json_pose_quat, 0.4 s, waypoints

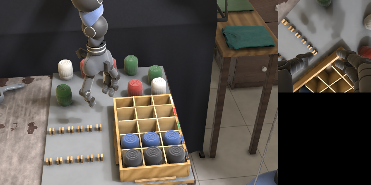R 523 -670 131, 0 -1 -100, -100 5 0, 57, tips 0 -40 177, 15 39 178, -15 39 178. Camera 1306 69 972, -64 -47 -61, -59 81 -1
{"arm": {"position": [0.523, -0.670, 0.131], "rotation": [0.002, 0.689, -0.725, 0.003], "gripper": 0.057, "thumb": [0.000, -0.040, 0.177], "index": [0.015, 0.039, 0.178], "middle": [-0.015, 0.039, 0.178]}}

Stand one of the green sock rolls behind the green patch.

{"arm": {"position": [0.526, -0.766, 0.126], "rotation": [0.003, 0.689, -0.725, 0.005], "thumb": [0.000, -0.041, 0.177]}}
